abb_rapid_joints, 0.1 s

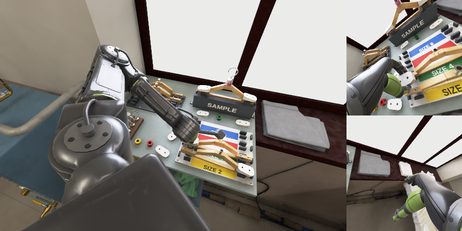R joints 94 27 -65 87 -120 96 -128, 578 -113 399, 0 0 -100, 100 0 0, 96, tips 15 -12 123, 21 106 124, 4 106 125, -13 107 122, -28 104 102. L joints 82 70 -119 137 28 -84 124, 343 311 86, -1 -5 -100, -74 -67 4, 32, tips 15 -23 124, 23 -69 125, 6 -71 125, -10 -43 56, -22 -42 51. Torso joints 468. Base. Head 54 48. Camera 69 65 640, 39 54 -74, 81 -59 0
T_ROB_R: MoveAbsJ [94.1,27.0,-64.5,86.9,-119.6,96.5,-128.4], vmax, fine, tool0;
T_ROB_R: g_MoveTo 96.0;
T_ROB_R: Set_thumb [14.9,-12.0,123.1];
T_ROB_R: Set_index [21.1,105.6,124.2];
T_ROB_R: Set_middle [3.9,106.3,125.3];
T_ROB_R: Set_ring [-12.5,106.7,121.6];
T_ROB_R: Set_little [-28.2,104.4,102.2];
T_ROB_L: MoveAbsJ [82.4,70.4,-119.3,136.8,28.1,-84.1,123.8], vmax, fine, tool0;
T_ROB_L: g_MoveTo 32.2;
T_ROB_L: Set_thumb [14.5,-23.0,124.3];
T_ROB_L: Set_index [23.3,-68.9,125.4];
T_ROB_L: Set_middle [5.9,-71.5,125.1];
T_ROB_L: Set_ring [-10.2,-42.9,56.1];
T_ROB_L: Set_little [-21.9,-41.7,50.9];
Set_torso [468.4];
Set_base [0.0,0.0,0.0];
Set_head [54.1,47.8];

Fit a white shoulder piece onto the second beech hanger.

T_ROB_R: MoveAbsJ [94.1,27.0,-64.5,86.8,-119.6,96.4,-128.5], vmax, fine, tool0;
T_ROB_L: MoveAbsJ [82.3,72.5,-118.5,131.5,28.8,-76.3,119.9], vmax, fine, tool0;
T_ROB_L: g_MoveTo 17.2;
T_ROB_L: Set_thumb [14.9,-31.1,122.9];
T_ROB_L: Set_index [22.8,-65.4,124.2];
T_ROB_L: Set_middle [6.5,-66.6,123.2];
T_ROB_L: Set_ring [-10.5,-42.3,55.6];
T_ROB_L: Set_little [-21.4,-41.5,51.3];
Set_base [0.2,0.0,0.0];
